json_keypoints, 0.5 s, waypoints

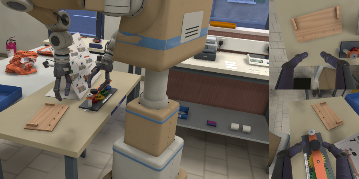R 328 17 94, -3 66 -75, 100 4 0, 46, tips 0 -31 146, 0 31 147. L 306 241 130, 0 1 -100, 31 -95 0, 35, tips 0 26 146, 0 -25 147. Base. Camera -459 911 594, 49 -78 -39, -83 -55 7
{"right": {"points": [331.4, -62.5, 184.1, 295.5, 15.3, 94.0, 360.9, 18.1, 94.0], "thumb": [0.0, -31.3, 146.0], "index": [0.0, 30.8, 146.7]}, "left": {"points": [305.5, 240.0, 250.3, 314.1, 214.6, 130.2, 297.1, 266.6, 130.5], "thumb": [0.0, 26.2, 145.9], "index": [0.0, -25.1, 146.9]}, "base": [0.0, 0.0, 0.000]}

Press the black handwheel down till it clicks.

{"right": {"points": [331.0, -62.7, 166.7, 295.0, 15.2, 76.6, 360.4, 17.9, 76.6], "thumb": [0.0, -30.6, 146.3], "index": [0.0, 31.1, 147.0]}, "left": {"points": [305.7, 239.8, 250.2, 314.3, 214.4, 130.1, 297.3, 266.4, 130.4], "thumb": [0.0, 26.3, 145.8], "index": [0.0, -25.0, 146.9]}}
